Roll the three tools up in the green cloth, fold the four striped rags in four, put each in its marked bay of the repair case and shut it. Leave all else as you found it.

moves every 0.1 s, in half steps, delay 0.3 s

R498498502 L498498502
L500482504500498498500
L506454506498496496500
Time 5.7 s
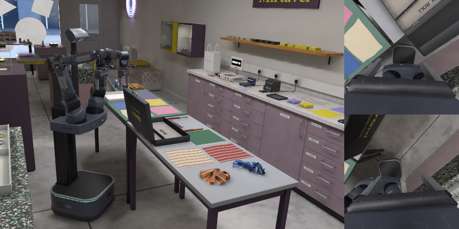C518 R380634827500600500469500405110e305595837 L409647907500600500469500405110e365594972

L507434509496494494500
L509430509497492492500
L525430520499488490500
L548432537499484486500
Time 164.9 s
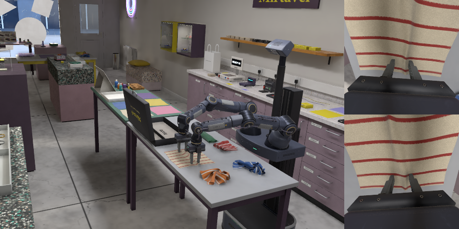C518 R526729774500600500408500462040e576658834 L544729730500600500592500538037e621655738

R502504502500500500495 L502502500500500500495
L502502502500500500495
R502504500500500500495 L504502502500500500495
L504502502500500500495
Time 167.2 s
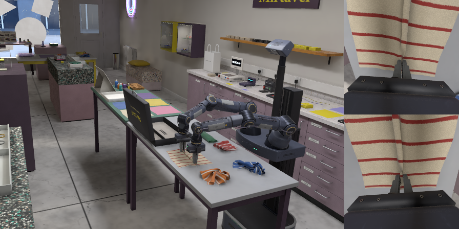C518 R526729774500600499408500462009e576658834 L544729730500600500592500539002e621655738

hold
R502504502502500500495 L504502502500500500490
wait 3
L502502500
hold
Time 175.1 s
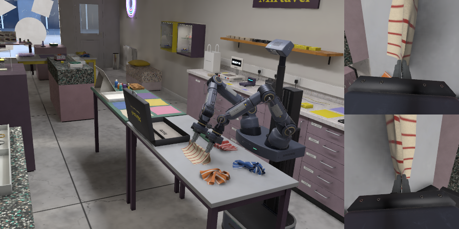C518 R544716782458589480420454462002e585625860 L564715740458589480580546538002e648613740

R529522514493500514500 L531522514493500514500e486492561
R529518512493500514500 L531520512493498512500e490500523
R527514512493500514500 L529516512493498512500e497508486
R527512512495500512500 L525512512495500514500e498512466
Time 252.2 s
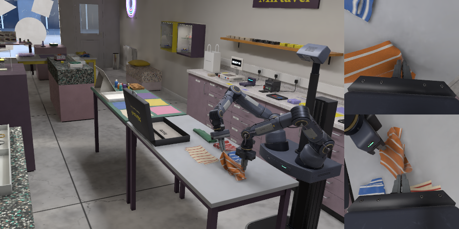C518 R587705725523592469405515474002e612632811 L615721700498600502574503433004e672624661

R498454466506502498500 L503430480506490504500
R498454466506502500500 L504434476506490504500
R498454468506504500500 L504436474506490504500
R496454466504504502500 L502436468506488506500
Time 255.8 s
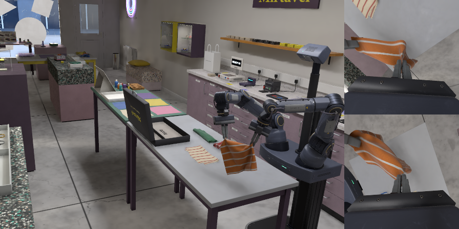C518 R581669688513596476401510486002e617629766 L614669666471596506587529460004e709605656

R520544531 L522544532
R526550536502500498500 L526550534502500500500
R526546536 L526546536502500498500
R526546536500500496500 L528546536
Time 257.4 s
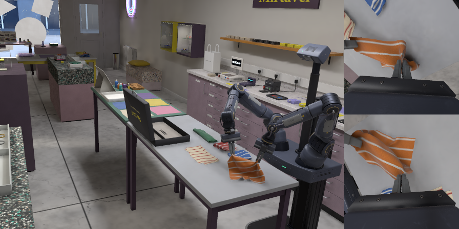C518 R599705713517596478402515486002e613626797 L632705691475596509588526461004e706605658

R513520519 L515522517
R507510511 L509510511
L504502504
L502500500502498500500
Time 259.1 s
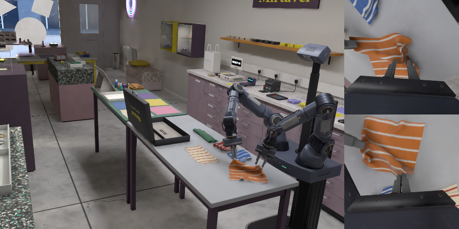C518 R605714720519596479402516486002e614627802 L637714698477597509589525461037e700606660

hold
hold
hold
L502500498
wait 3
L500478496500498496500
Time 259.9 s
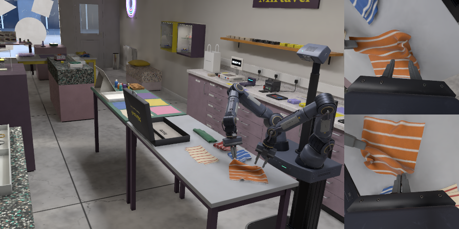C518 R605714720519596479402516486002e614627802 L637714698477597509589525461038e700606659

L497460490499494490500
L481452481499490484500
L462460471499488482500
L442476468499486482500
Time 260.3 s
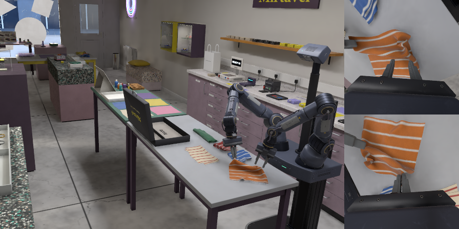C518 R605714720519596479402516486002e614627802 L637713697478597509589524461038e701606659

R502500500 L434494467497484484500
L430508469497484486500
L428518473497486490500
L431528477497488492500
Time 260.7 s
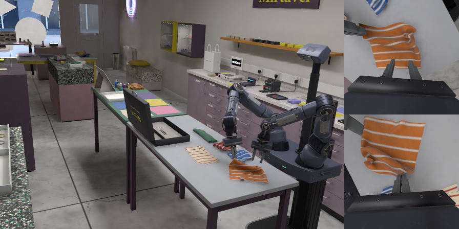C518 R605714720519596479402516487002e614627802 L629705692489599507594513469038e697608658

L435536482494490494500
L443538486494492498500
L451536489494494500500
L462528491496494500500
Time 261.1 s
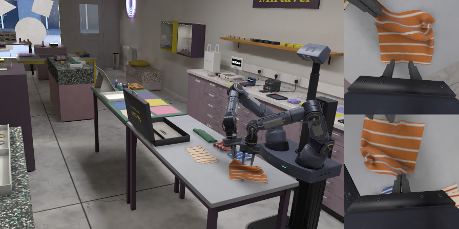C518 R605714720519596479402516486002e614627802 L614709686498600504598503479038e682617658

L472522496498496500500
L486512497
hold
hold
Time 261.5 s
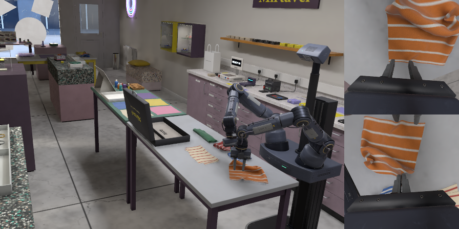C518 R605714720519596479402516486002e614627802 L604716684500600501599500483038e671625661

L502498500
L500502500
L500522502500498500500
L502542502
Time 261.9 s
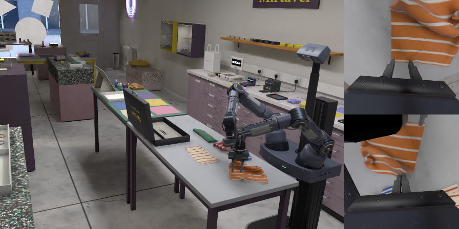C518 R605714720519596479402516486002e614627802 L601718683500600500599500485038e669626661

L502554502500498500500
L500552500
L500532500
hold
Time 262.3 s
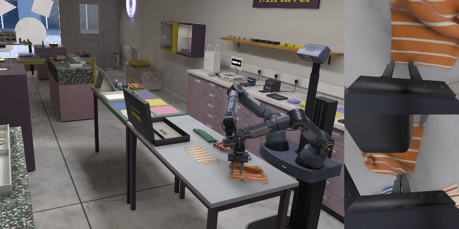C518 R605714721519596479402516486002e614627802 L601723683500600500599500485038e667628661

hold
hold
L504506500500500500494
hold
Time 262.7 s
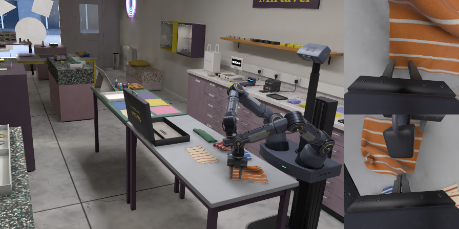C518 R605714721519596479402516486002e614627802 L600729684500600500599500486038e665631661

hold
hold
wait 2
L504506500500500500494
hold
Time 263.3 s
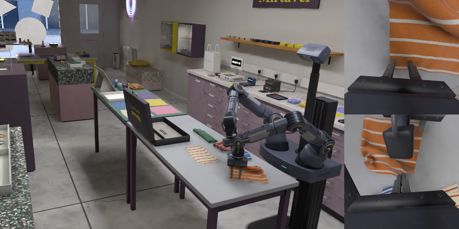C518 R605714721519596479402516486002e614627802 L600729684500600500599500486035e665631661

L502506500500500500494
hold
L504504500500500500494
hold
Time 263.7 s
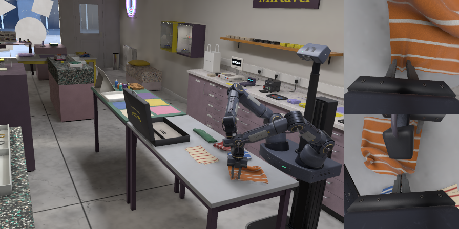C518 R605714721519596479402516486002e614627802 L600729684500600500599500486020e665631661

L504506500500500500495
hold
L504504500500500498497
hold
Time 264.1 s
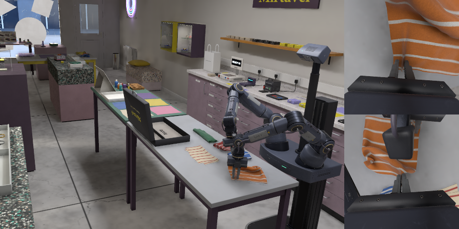C518 R605714721519596479402516486002e614627802 L600729684500600500599500486014e665631661

L502506500500500500497
hold
hold
L502504500502500500504
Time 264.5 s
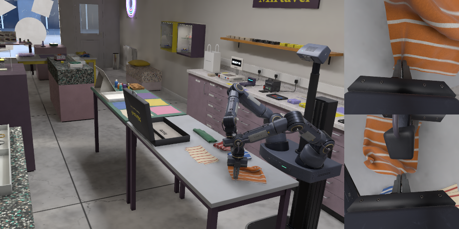C518 R605714721519596479402516486002e614627802 L600729684500600500599500487002e665631662

hold
L502506500500500500500
hold
hold
hold
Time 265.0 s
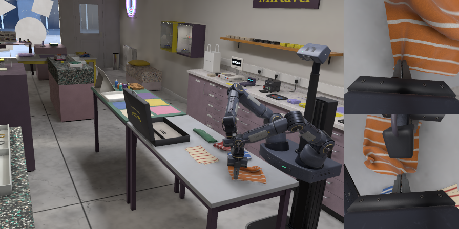C518 R605714720519596479402516486002e614627802 L600729684500600500599500487002e665631661

hold
R494486502502500502500 L502488496500498500500
R484470501506500506500 L503468490500494500500
R478456499507498511500 L505444486500490500492
R474448498509496513500 L505430482500488500500
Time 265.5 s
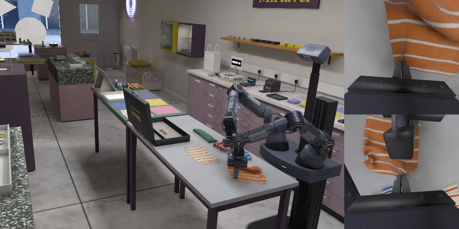C518 R605714721519596479402516486002e614627802 L600729683500600500599500487002e665631662

R470446494509494513500 L505426480500486500500
R469448490507492511500 L504428476500484500500
R469448486507490509500 L502430474500482500500
R469448484505490508500e496504474 L502430472500480500500
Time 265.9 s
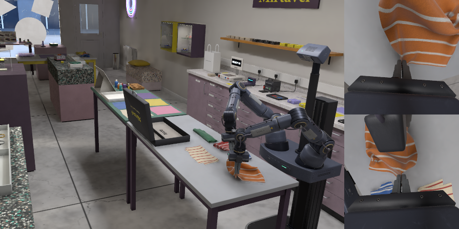C518 R599705720512598485402510485002e616623800 L601718680500600500600500494002e669627661

R471450482505490508500 L502432470500480500500
R471450482505488508500 L502432468500478500500
R471448480505486508500 L502432468500478500500
R471446480505488508500 L502432470500478500500
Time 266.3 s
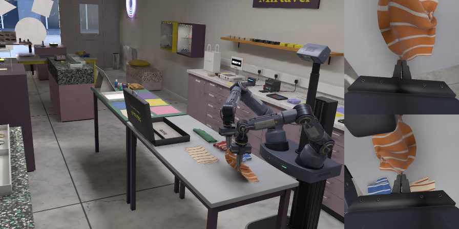C518 R592694717507599490402504479002e617621795 L601703674500600500600500507002e674621661

R475448482503488508500 L500432474500480502500
R475446482503488508500 L498430476500480504500
R477446482503488508500 L497428480498480504500
R477446480501488508500 L497428480498482506500
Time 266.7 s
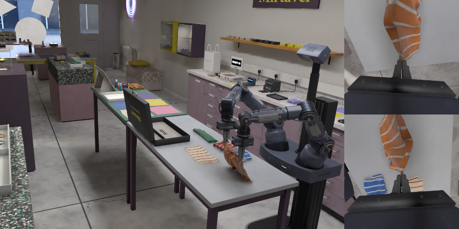C518 R586683713502600495405500470002e617621788 L601689668500600500597500523002e678617662

R481452485501490508500 L499436484498484506500
R485458487502492506500 L499446488498486504500
R489466489502492504500 L499456492498490504500
R490474493500494504500 L499466492498492504500
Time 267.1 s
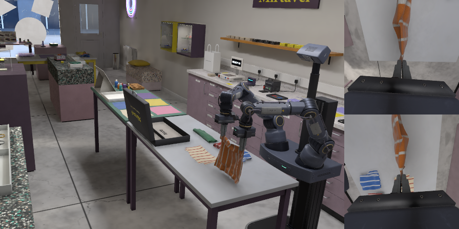C518 R581672709497600497408496462002e618621781 L600674663496600499593505536002e681614663

R496484496 L500480496
hold
hold
R502500502
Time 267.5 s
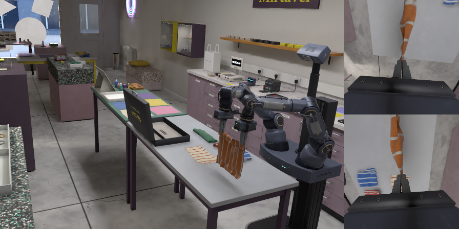C518 R578666707494600497410493457002e620621776 L599666661493600497590507542002e682612665

hold
hold
hold
hold
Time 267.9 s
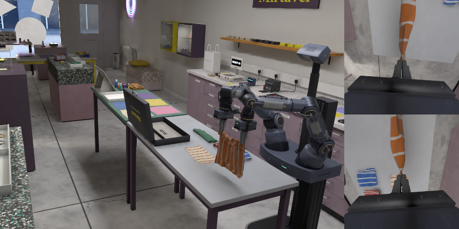C518 R578666707494600497410493458002e620621776 L599666661493600497590507542002e682612665

hold
hold
hold
hold
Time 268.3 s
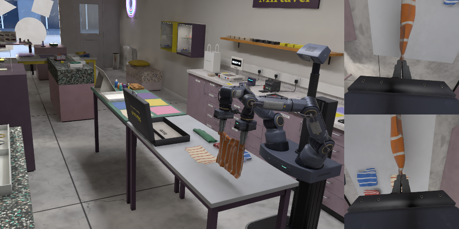C518 R578666707494600497410493458002e620621776 L599666661493600497590507542002e682612665

hold
hold
hold
hold
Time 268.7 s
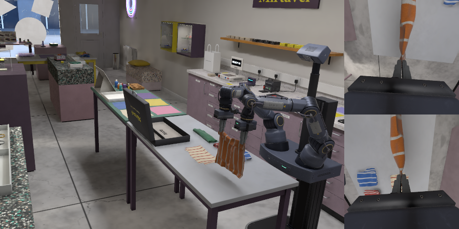C518 R578666707494600497410493458002e620621776 L599666661493600497590507542002e682612665

hold
hold
hold
hold
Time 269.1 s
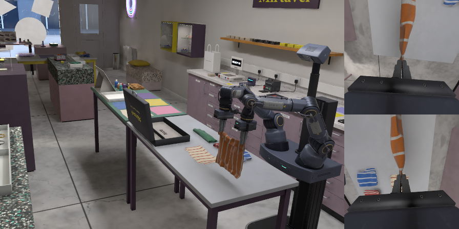C518 R578666707494600497410493458002e620621776 L599666661493600497590507542002e682612665

hold
hold
hold
hold
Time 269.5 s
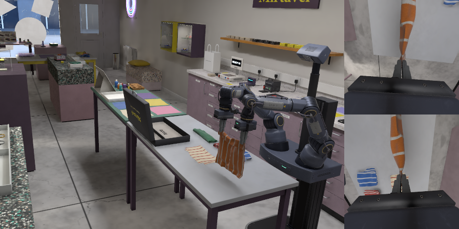C518 R578666707494600497410493458002e620621776 L599666661493600497590507542002e682612665

hold
hold
hold
hold
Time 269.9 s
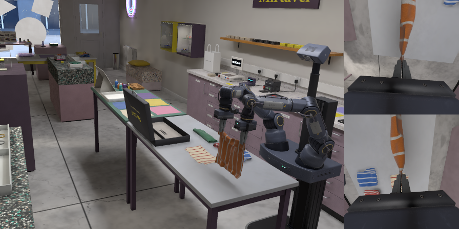C518 R578666707494600497410493458002e620621776 L599666661493600497590507542002e682612665

hold
R504500502 Le497508492
R508512505 L508512503
R512526507 L514528505502500498500
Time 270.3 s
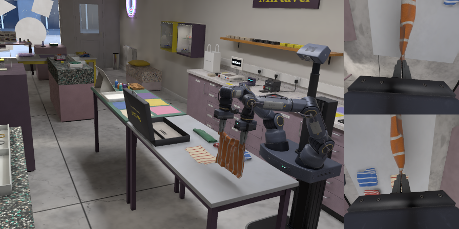C518 R578666707494600497410493458002e620621776 L599666661493600497590507542002e682612665

R517540509502500498500 L519540509
R523546512e489508519 L523546514500500498500
R531550514502500496500 L531550514500498496500
R535544516500500496500 L535546516502498496500
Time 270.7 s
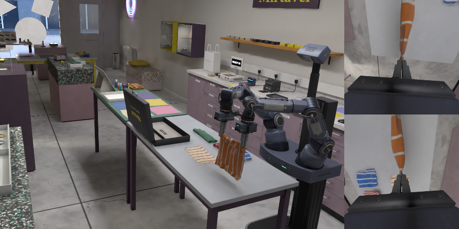C518 R579670708494600497410493458002e619621778 L601670662494600498590506542002e683613663

R541540521502500494500 L541540519504500496500
R547538523502500494500 L545536523502500494500
R547536523 L547534523502500494500
R545536521500500496500 L545536523
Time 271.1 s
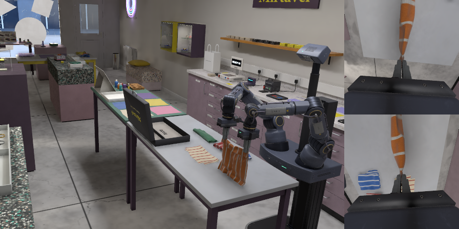C518 R586680710496600499409496458002e618621783 L607680665497600498590504543002e686611662

R543536521 L543538519
R543538521 L543540519
R541538521 L543538519
R541540519 L541538521
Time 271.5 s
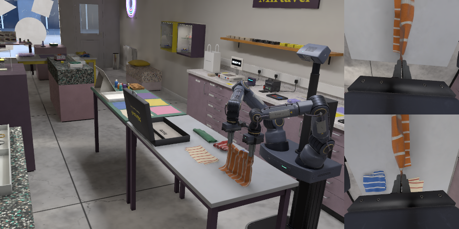C518 R595688715500600500409500458002e619619788 L616688669499600500591501543002e691609661

R541542519 L541540521
R539540519 L539540519
R539540521e497504510 L541542519
R539540521 L539540519
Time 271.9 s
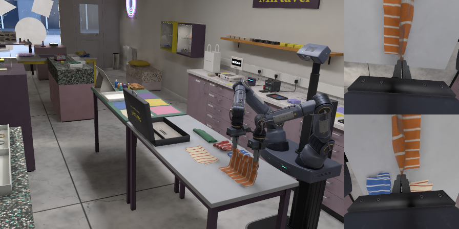C518 R603697719500600500409500458002e620618792 L625696673499600500590501543002e696607661

R535538518 L535538518
R529532514 L529532514
R523524512 L523524512
R519520509 L519520509
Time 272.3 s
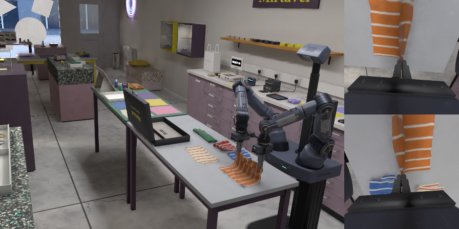C518 R611706723500600500409500458002e621618795 L633705677500600500590500543002e698606661

R512510505 L512510507
L506502502
hold
hold
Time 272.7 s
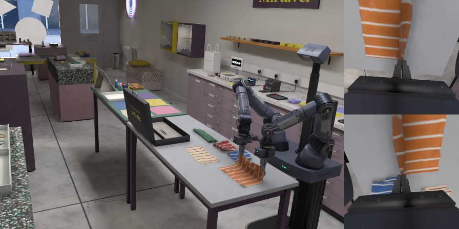C518 R615710725500600500409500458002e621617795 L637710679500600500590500543002e698606661

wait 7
R488502493498498506500 L488502495498500506500
R475504486495498514500 L475504488495500512500
R463506479491500519500 L463506481491500517500
R457508479489500521500 L457508477488500523500
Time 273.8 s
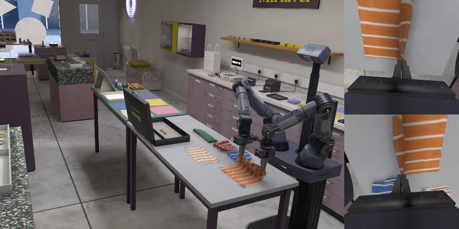C518 R616711725500600500409500458002e621617795 L637711679500600500590500543002e698606661

R453512477488500525500 L452514475488500525500
R453516477488500525500 L451516477488500525500
R455520479488500525500e493508483 L455518479488498525500
R455522481488500523500 L457520481488498525500
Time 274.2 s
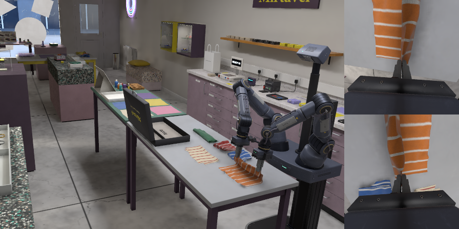C518 R607713720486599493411484458002e621617793 L629713675486599493589516542002e697606661

R459522481489500521500 L461522481488500523500
R465520482491500521500 L465522482489500519500
R471520486491500519500 L469520484491500517500
R475520488493500516500 L473518488493500516500
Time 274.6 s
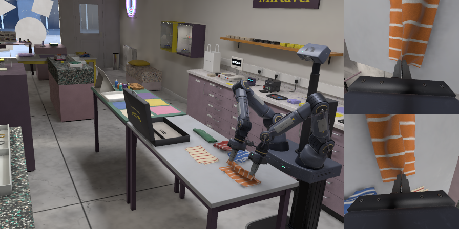C518 R597717716469594486415466460002e620618790 L619717670469594485585534541002e692607664

R486516493498500502500 L486516495498500504500
R498516498505500490500 L498516500505500492500
R504518502509500483500 L504518500509500483500
R506520502511500479500 L506520502512500477500
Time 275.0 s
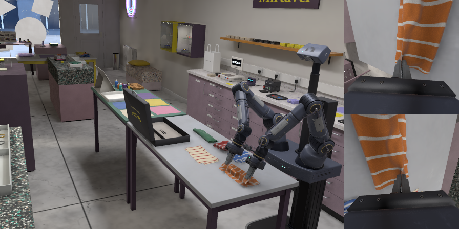C518 R591722713459589481420454462002e619620785 L612722667459589480580546538002e685608669

R504518504512500475500 L506520502512500475500
R504514502512500475500 L506516502512500475500
R504512504512500475492 L506510502512500475500
R504508502512500475500 L504506502512500477500
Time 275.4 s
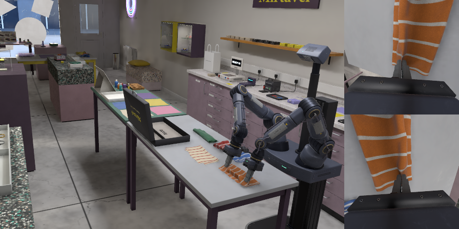C518 R591726713469594486415466460002e615624784 L612725667469594485585534540002e683613663

R504506502510500477500 L504506504511500479500
R504504500509500481500 L502504502511500481500
R504502500507500484500 L502502502509500485500
R504504500507500488500 L502504500507500486500
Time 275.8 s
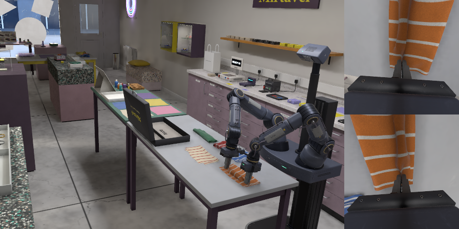C518 R591728713487599494411486458002e611631784 L613728667487599493589515542002e680620657

hold
hold
hold
hold
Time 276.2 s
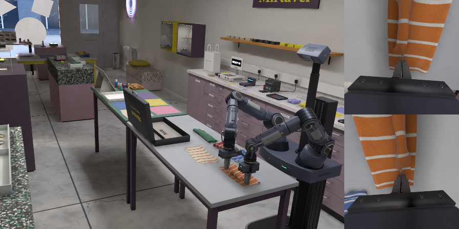C518 R592729713500600500410500457002e609635782 L613729668500600501590500543002e677624654

hold
R502502502500500500536 L502502502500500500536
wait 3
L502502500
hold
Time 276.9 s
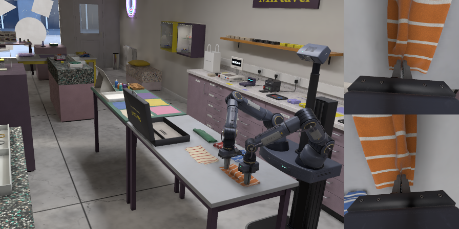C518 R592729713500600500410500457002e608636782 L613729668500600501590500543012e676625654

hold
hold
hold
hold
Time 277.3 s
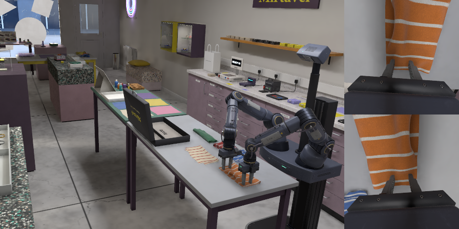C518 R592729713500600500410500457038e608636782 L613729668500600501590499543038e676625654

R500482500 L502480500
R500458500 L500456498
R498432502e511476513 L498432498498500502500
R492418503e511476515 L494420494
R484412503 L491414491
R482418503 L489418489
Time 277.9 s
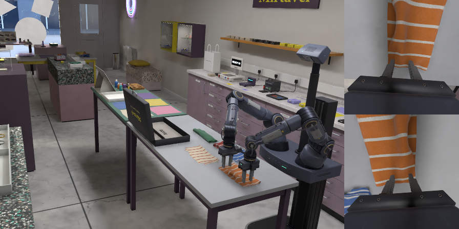C518 R592723713500600500410500457038e609634782 L613723667500600501590500543038e678623655

R484436501 L491436489
R488454501 L492452493
R496478502 L496478498
hold
